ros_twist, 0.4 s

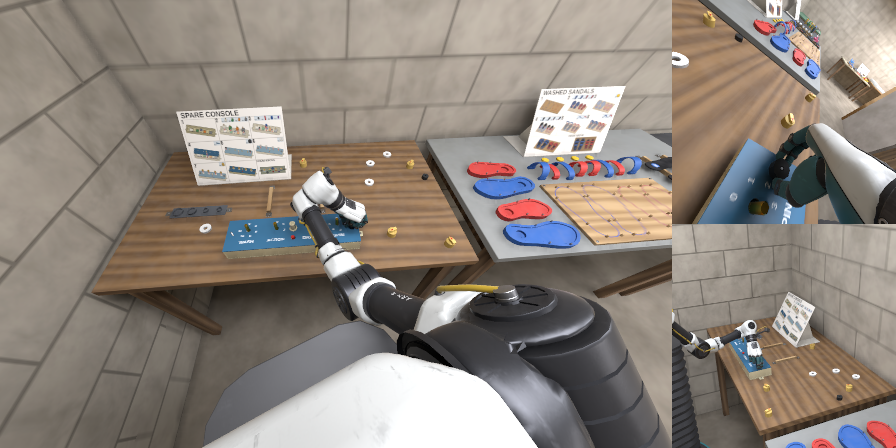R 480 -294 70, 0 0 -100, -40 -92 0, 21, tips 12 28 124, 23 65 125, 6 63 125, -10 42 56, -22 42 51. Base. Head -25 52. Camera 60 -33 704, 55 -26 -79, -42 -91 0

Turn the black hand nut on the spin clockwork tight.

twist: {linear: {x: 0.002, y: 0.000, z: 0.008}, angular: {x: 0.01, y: 0.02, z: 0.08}}
gripper: {position: 0.024}
thumb: {thumb_x: -0.015, thumb_y: -0.055, thumb_z: 0.015}
index: {index_x: 0.002, index_y: 0.023, index_z: 0.005}
middle: {middle_x: 0.000, middle_y: 0.024, middle_z: 0.006}
ring: {ring_x: 0.000, ring_y: -0.001, ring_z: 0.000}
little: {little_x: 0.000, little_y: 0.000, little_z: 0.000}
cmd_vel: {linear: {x: 0.000, y: 0.000}, angular: {z: 0.000}}
head: {pan: 0.00, tilt: 0.00}
